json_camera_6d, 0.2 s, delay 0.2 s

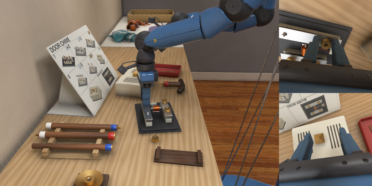R 18 -172 1208, -66 54 52, 35 -40 85, 62. L 22 25 1020, 1 91 42, -13 -42 90, 33. Base. Camera 509, -1 -91 -42
{"right": {"position": [0.018, -0.172, 1.208], "rotation": [-0.670, -0.739, -0.073, 0.348, -0.400, 0.848], "gripper": 0.062}, "left": {"position": [0.022, 0.025, 1.020], "rotation": [-0.991, 0.066, -0.116, -0.133, -0.417, 0.899], "gripper": 0.033}, "base": [0.000, 0.000, 0.000]}

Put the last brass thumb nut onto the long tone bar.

{"right": {"position": [0.018, -0.172, 1.208], "rotation": [-0.670, -0.739, -0.073, 0.348, -0.400, 0.848], "gripper": 0.062}, "left": {"position": [0.022, 0.010, 1.011], "rotation": [-0.990, 0.070, -0.126, -0.144, -0.417, 0.897], "gripper": 0.033}, "base": [0.000, 0.000, 0.000]}
